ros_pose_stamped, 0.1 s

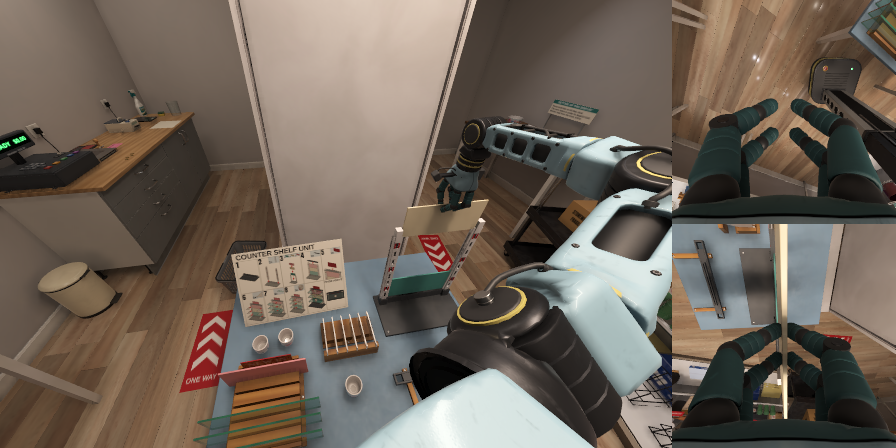R 319 -663 1238, 8 -4 -100, 86 -51 9, 0, tips 19 -8 130, 19 7 131, -19 7 130, -19 -8 130. L 204 499 1226, 0 0 -100, 0 -100 0, 12, tips 19 15 131, 19 -14 131, -19 -14 131, -19 14 131. Base. Head -40 40. Camera 116 -56 1628, 59 -49 -64, -64 -77 0
right_pose: {position: {x: 0.3194, y: -0.6628, z: 1.2384}, orientation: {x: 0.869, y: 0.493, z: 0.023, w: 0.037}}
right_gripper: {position: 0.0000}
right_thumb: {thumb_x: 0.0187, thumb_y: -0.0076, thumb_z: 0.1299}
right_index: {index_x: 0.0186, index_y: 0.0069, index_z: 0.1307}
right_middle: {middle_x: -0.0186, middle_y: 0.0071, middle_z: 0.1300}
right_ring: {ring_x: -0.0186, ring_y: -0.0075, ring_z: 0.1301}
left_pose: {position: {x: 0.2040, y: 0.4986, z: 1.2257}, orientation: {x: 1.000, y: 0.002, z: -0.001, w: 0.001}}
left_gripper: {position: 0.0123}
left_thumb: {thumb_x: 0.0186, thumb_y: 0.0145, thumb_z: 0.1312}
left_index: {index_x: 0.0186, index_y: -0.0139, index_z: 0.1311}
left_middle: {middle_x: -0.0186, middle_y: -0.0139, middle_z: 0.1311}
left_ring: {ring_x: -0.0186, ring_y: 0.0142, ring_z: 0.1311}
base: {forward: 0.0000, left: 0.0000, turn_left: 0.000}
head: {pan: -0.697, tilt: 0.698}

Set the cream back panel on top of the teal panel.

right_pose: {position: {x: 0.3192, y: -0.6628, z: 1.2298}, orientation: {x: 0.869, y: 0.493, z: 0.023, w: 0.037}}
right_thumb: {thumb_x: 0.0187, thumb_y: 0.0114, thumb_z: 0.1189}
right_index: {index_x: 0.0186, index_y: -0.0249, index_z: 0.1091}
right_middle: {middle_x: -0.0186, middle_y: -0.0227, middle_z: 0.1082}
right_ring: {ring_x: -0.0186, ring_y: 0.0225, ring_z: 0.1098}
left_pose: {position: {x: 0.2039, y: 0.4987, z: 1.2257}, orientation: {x: 1.000, y: 0.002, z: -0.002, w: 0.002}}
left_gripper: {position: 0.0126}
left_thumb: {thumb_x: 0.0186, thumb_y: 0.0147, thumb_z: 0.1313}
left_index: {index_x: 0.0186, index_y: -0.0139, index_z: 0.1312}
left_middle: {middle_x: -0.0186, middle_y: -0.0139, middle_z: 0.1312}
left_ring: {ring_x: -0.0186, ring_y: 0.0146, ring_z: 0.1312}
